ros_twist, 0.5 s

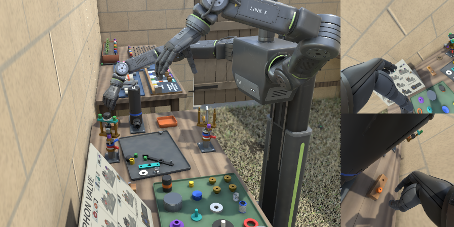R 667 -338 930, 22 -13 -97, 50 87 0, 13, tips 13 21 105, 13 58 105, 5 36 62, -9 34 55, -18 33 50. L 542 339 1289, 0 0 -100, -100 0 0, 81, tips 13 10 103, 18 -89 104, 3 -90 105, -11 -90 102, -24 -88 86. Base. Camera 785 1095 1522, -26 -88 -40, -96 29 -3

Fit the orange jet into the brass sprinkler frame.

right_twist: {linear: {x: -0.030, y: 0.028, z: -0.044}, angular: {x: 0.00, y: 0.00, z: 0.00}}
right_gripper: {position: 0.015}
right_thumb: {thumb_x: 0.000, thumb_y: 0.000, thumb_z: 0.000}
right_index: {index_x: 0.000, index_y: 0.004, index_z: 0.000}
right_middle: {middle_x: 0.000, middle_y: 0.000, middle_z: 0.000}
right_ring: {ring_x: 0.000, ring_y: 0.000, ring_z: 0.000}
right_little: {little_x: 0.000, little_y: 0.000, little_z: 0.000}
left_twist: {linear: {x: 0.000, y: 0.000, z: 0.000}, angular: {x: 0.00, y: 0.00, z: 0.00}}
left_gripper: {position: 0.081}
left_thumb: {thumb_x: 0.000, thumb_y: 0.000, thumb_z: 0.000}
left_index: {index_x: 0.000, index_y: 0.000, index_z: 0.000}
left_middle: {middle_x: 0.000, middle_y: 0.000, middle_z: 0.000}
left_ring: {ring_x: 0.000, ring_y: 0.000, ring_z: 0.000}
left_little: {little_x: 0.000, little_y: 0.000, little_z: 0.000}
cmd_vel: {linear: {x: 0.000, y: 0.000}, angular: {z: 0.000}}
